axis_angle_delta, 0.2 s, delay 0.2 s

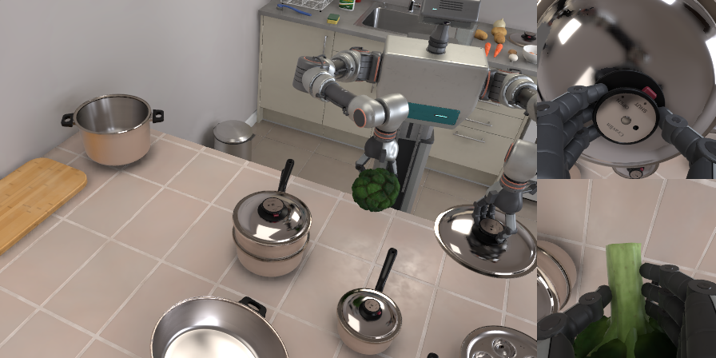R 625 -146 300, -1 0 -100, -11 99 0, 28, tips 0 -23 144, 23 22 146, 0 23 146, -23 22 147. L 725 178 284, 0 0 -100, 88 47 0, 56, tips 0 38 144, 23 -28 146, 0 -35 147, -23 -29 146. Base. Camera 1787 -228 1182, -76 -15 -63, -23 97 5

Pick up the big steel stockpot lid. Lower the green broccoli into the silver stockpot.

right position: 1.3 -1.6 1.1; rotation: 0.09 -1.00 -0.02 2.3; gripper: 1.4; thumb: 0.0 2.3 -1.0; index: 0.0 -1.4 -0.4; middle: 0.0 -1.6 -0.5; ring: 0.0 -1.6 -0.6
left position: -0.1 0.1 1.2; rotation: 0.50 -0.72 0.48 0.1; gripper: 4.1; thumb: 0.0 -2.6 -0.7; index: 0.0 1.2 -0.3; middle: 0.0 2.3 -0.5; ring: 0.0 1.3 -0.3
base: 0.0 0.0 0.0
